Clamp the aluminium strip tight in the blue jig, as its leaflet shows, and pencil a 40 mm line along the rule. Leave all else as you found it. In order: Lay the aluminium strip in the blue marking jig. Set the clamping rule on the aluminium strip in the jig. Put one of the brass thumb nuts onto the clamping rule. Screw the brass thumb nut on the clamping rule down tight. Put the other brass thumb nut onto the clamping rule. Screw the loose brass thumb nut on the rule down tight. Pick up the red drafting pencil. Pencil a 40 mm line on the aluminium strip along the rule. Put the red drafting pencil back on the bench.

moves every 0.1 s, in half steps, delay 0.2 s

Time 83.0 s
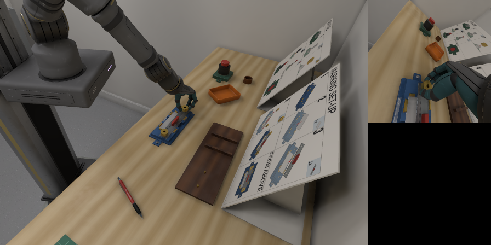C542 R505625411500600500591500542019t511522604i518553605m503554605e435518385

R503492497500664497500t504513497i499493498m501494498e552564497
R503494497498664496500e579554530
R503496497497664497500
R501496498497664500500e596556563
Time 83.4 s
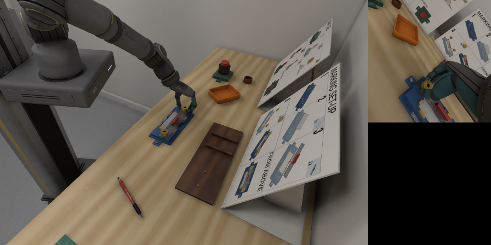C542 R506625411499600501593501464018t512523604i518554605m503555605e433529375

R501496498497664500500
R500496500497664500500e581566565
R498496499496664502500
R498496499497664503500
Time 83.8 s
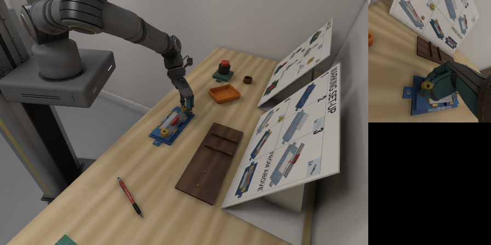C542 R506625410500600502536501407018t512522605i518553605m503554605e446537382

R498498499497664503500e550550565
R497496500499664502500e541538560
R497496500499664502500
R499496502500662500500
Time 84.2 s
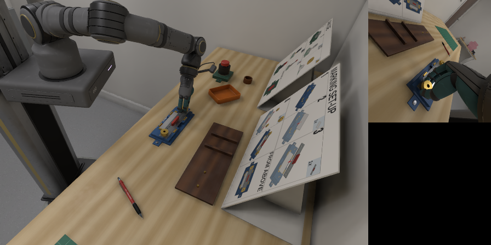C542 R506625410500600501455501410018t512522605i518553605m503554605e456547391

R499496502500662500500
R500496500500662500500
R500496500500654503500t502510497i500494498m500495498
R500496500500620503500t500503499i500497499m500498499
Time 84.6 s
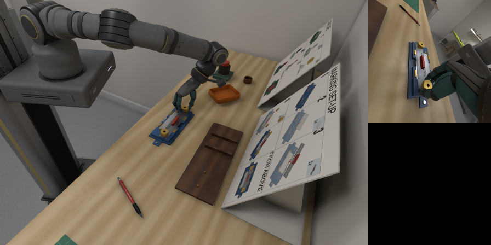C542 R506625410501600500404501473018t513523604i518554605m503555606e460552396

R500496500502578501500t499499500i499500500m500501500
Rt499498500i499501500m500501500
Rt500498500i499501500m500502500
R500498500500506500500t500497500i500502500m500502500
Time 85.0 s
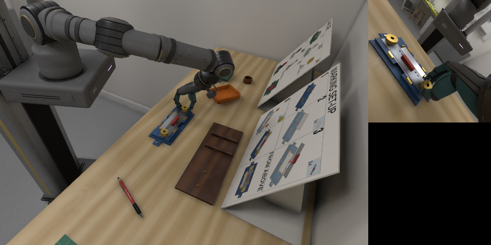C542 R505625410500600500405500533021t512522604i518556606m503556606e458556392

R500500500t500495500i500505500m500505500
Ri500506499
Ri500504499m500504499
hold
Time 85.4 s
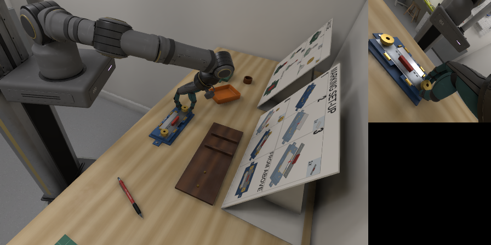C542 R505625410500600500407500537030t512518604i518561606m503561606e457556391

R500500500500486500500
R500500500500444500500
R500500500500398500500
R500498500500362500500
